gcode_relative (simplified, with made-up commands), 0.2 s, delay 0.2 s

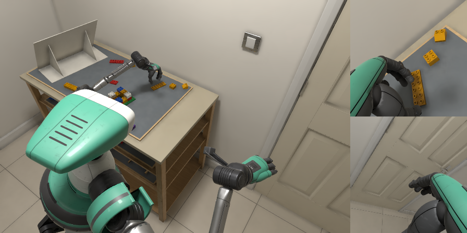R 469 -356 330, 27 0 -96, 96 1 27, 96, tips 15 -12 123, 21 106 124, 4 106 125, -13 107 122, -28 104 102. L 620 487 94, 0 -2 -100, -96 -29 1, 42, tips 15 -18 124, 24 -75 125, 7 -75 125, -10 -41 66, -22 -39 59. Base. Camera 0 -565 1071, 41 55 -73, 82 -58 2

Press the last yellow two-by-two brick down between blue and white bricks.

T2 G91 G1 X35.2 Y-10.6 Z-3.3 A0.0 B0.1 C0.9 S42.4
M100 (base) 0.1 -0.1 0.0
